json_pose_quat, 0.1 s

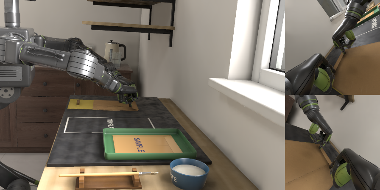R 540 -56 31, 34 18 -92, 80 47 38, 0, tips 21 44 80, 17 50 125, 6 43 74, -10 40 67, -22 39 60. L 556 49 31, 24 -30 -92, -57 73 -38, 0, tips 21 -44 80, 16 -52 126, 6 -44 74, -10 -40 66, -22 -39 60. Base. Camera 217 -1454 413, 26 94 -22, 97 -25 6
{"right": {"position": [0.540, -0.056, 0.031], "rotation": [0.105, 0.488, 0.851, 0.164], "gripper": 0.000, "thumb": [0.021, 0.044, 0.080], "index": [0.017, 0.050, 0.125], "middle": [0.006, 0.043, 0.074], "ring": [-0.010, 0.040, 0.067], "little": [-0.022, 0.039, 0.060]}, "left": {"position": [0.556, 0.049, 0.031], "rotation": [0.065, -0.320, 0.927, -0.183], "gripper": 0.000, "thumb": [0.021, -0.044, 0.080], "index": [0.016, -0.052, 0.126], "middle": [0.006, -0.044, 0.074], "ring": [-0.010, -0.040, 0.066], "little": [-0.022, -0.039, 0.060]}, "base": [0.000, 0.000, 0.000]}

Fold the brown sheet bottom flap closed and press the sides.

{"right": {"position": [0.541, -0.057, 0.003], "rotation": [0.091, 0.491, 0.853, 0.149], "thumb": [0.022, 0.044, 0.081], "index": [0.016, 0.061, 0.127], "middle": [0.007, 0.044, 0.074]}, "left": {"position": [0.555, 0.048, 0.002], "rotation": [0.054, -0.321, 0.932, -0.161], "thumb": [0.022, -0.045, 0.080], "index": [0.014, -0.065, 0.128], "middle": [0.006, -0.043, 0.075], "little": [-0.022, -0.038, 0.060]}}
